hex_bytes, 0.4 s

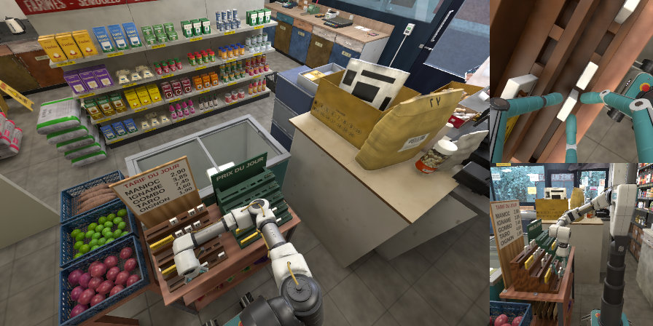R -250 1137 245, -7 99 11, 50 13 -85, 28, tips 0 -21 200, 18 11 199, -17 10 199. Base. Camera 1185, 0 76 65, 100 0 0

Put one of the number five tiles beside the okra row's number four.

7FB7FC806800800800F5080087F80078B7B380187F7C27FF800800800
